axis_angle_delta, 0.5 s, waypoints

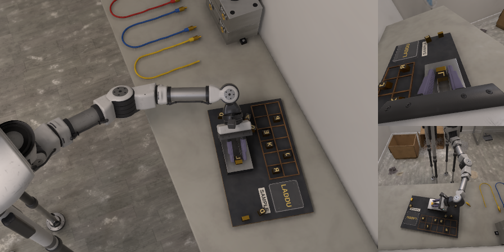R 778 -402 907, -44 -71 -55, -85 53 0, 33. Camera 274 -729 2444, 27 31 -91, 74 -67 -1

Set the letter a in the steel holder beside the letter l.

position: 1.0 0.8 3.2; rotation: 0.01 0.01 1.00 6.3
